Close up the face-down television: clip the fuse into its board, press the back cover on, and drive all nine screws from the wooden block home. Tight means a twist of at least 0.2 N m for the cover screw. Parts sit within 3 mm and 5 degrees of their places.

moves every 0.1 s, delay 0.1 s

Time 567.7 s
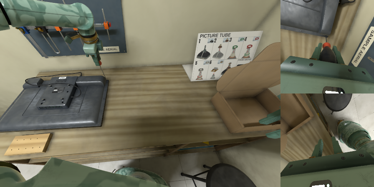C553 R591575270500600500480500402030e636534214 L442586366492599515494485599035e404514302 E511553

hold
L500503500
L500505500500504501500
L500505501500524503500
L500505502499546505500
L500505502499559507500
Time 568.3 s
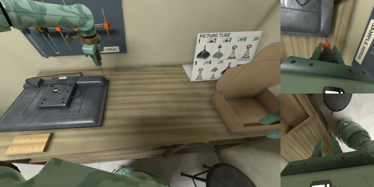C553 R591575270500600500480500402030e635534214 L442586367492598517526486595035e402516302 E511553

L500505501499561507500e488514497
L500505501499561507500e490511497
L501505501499562507500
L501505501499562507500
L501505501499561507500
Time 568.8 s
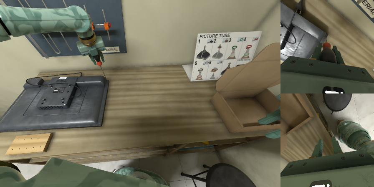C553 R591575270500600500480500402030e635534214 L443586367499598520598496520035e398522301 E511553

L501505500499562507500
L501505500500562507500
L501505499500561507500
L500505499499561507500e500509501
L500505499499562507500e502508502
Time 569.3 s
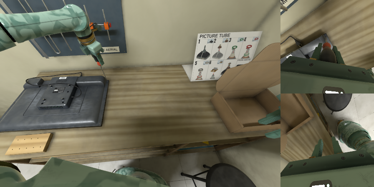C553 R591575270500600500480500402030e636534214 L443587367506599515563508422035e396528301 E511553

L500505499499561507500e503510503
L499505499499562507500e505511505
L499505499499562507500e505510504
L499505499499562507500e506509504
L498505499499562507500e506509504
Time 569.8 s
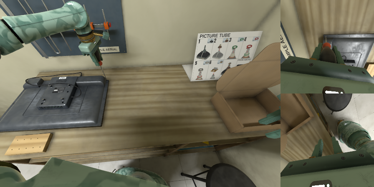C553 R591575270500600500480500402030e635534214 L443587366504600507459508409035e399531303 E511553

L498505499499561507500e505510503
L498505500499562507500e504510502
L498505500499562507500e504510502
L498505500499562507500e502510501
L498505501499561507500e501510500
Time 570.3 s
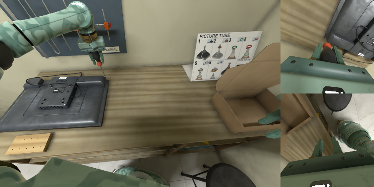C553 R591575270500600500480500402030e635534214 L442587366496600505400496495035e402535305 E511553

L498505501499561507500e500511500
L498505502499562507500e498512499
L499504502499559507500e497511498
L499500501499537504500
L499496500500512501500
